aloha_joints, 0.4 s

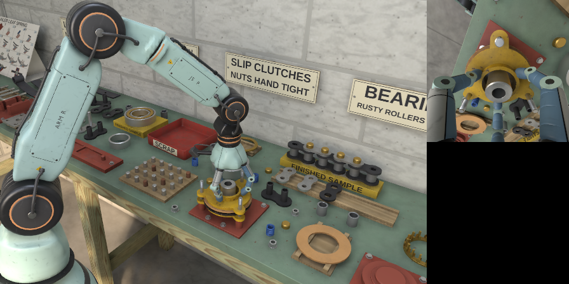R joints 31 13 109 8 48 -36, 371 -225 81, 1 0 -100, 100 0 1, 64, tips 0 -39 146, 37 20 146, -35 20 146. Torso joints 160. Base. Camera -337 -685 707, 71 51 -49, 59 -81 0
[0.538, 0.235, 1.896, 0.132, 0.839, -0.621, 0.45, 0.000, -0.039, 0.146, 0.037, 0.020, 0.146, -0.035, 0.020, 0.146, 0.160, 0.000, 0.000, 0.000]

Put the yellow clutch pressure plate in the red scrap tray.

[0.543, 0.180, 1.854, 0.119, 0.936, -0.606, 0.35, 0.000, -0.005, 0.132, -0.005, -0.003, 0.123, 0.007, -0.003, 0.123, 0.160, 0.000, 0.000, 0.000]
